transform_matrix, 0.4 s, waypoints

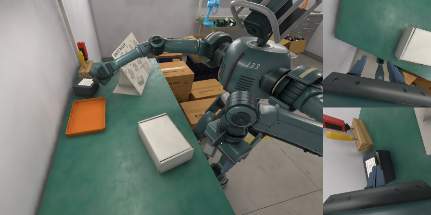R 665 -534 100, 28 -73 -62, -58 39 -72, 0. L 441 256 202, -1 0 -100, -1 -100 0, 60. Base. Camera 721 394 632, -38 -65 -66, -88 48 3
right matrix: -0.768 -0.576 0.279 0.665 -0.559 0.392 -0.731 -0.534 0.312 -0.717 -0.623 0.100; gripper: 0.000
left matrix: 1.000 -0.011 -0.014 0.441 -0.011 -1.000 0.002 0.256 -0.014 -0.002 -1.000 0.202; gripper: 0.060
base: 0.000 0.000 0.000

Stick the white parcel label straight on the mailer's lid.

right matrix: -0.766 -0.581 0.276 0.666 -0.561 0.394 -0.728 -0.533 0.314 -0.712 -0.628 0.109
left matrix: 1.000 -0.011 -0.015 0.442 -0.011 -1.000 0.002 0.255 -0.015 -0.002 -1.000 0.201
